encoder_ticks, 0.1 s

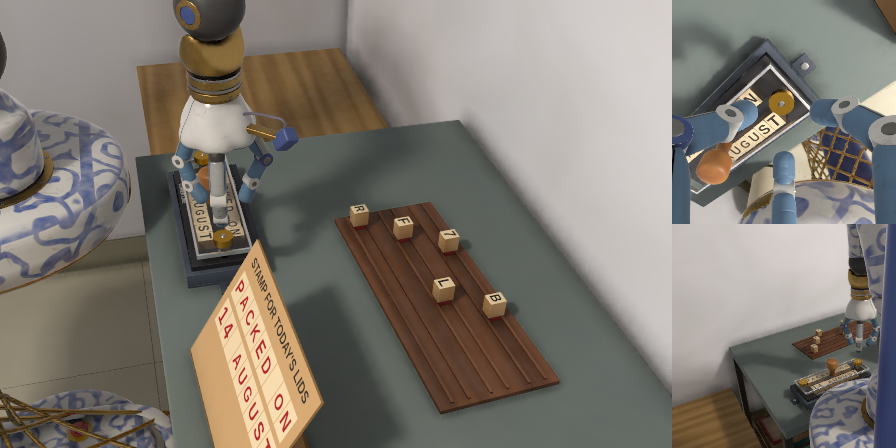R joints -29 16 -58 136 23 38 116, 338 -120 919, 0 1 -100, -95 -31 -1, 44, tips 0 -30 146, 26 15 147, -26 15 147. Torso joints 526. Base. Camera 241 -929 1499, 23 76 -61, 96 -27 3
1718,2225,1392,3595,2307,2481,3368,44,0,-30,146,26,15,147,-26,15,147,526,0,0,2048

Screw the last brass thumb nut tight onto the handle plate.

1646,2153,1312,3554,2192,2559,3457,44,0,-30,146,27,14,146,-26,15,147,526,0,0,2048
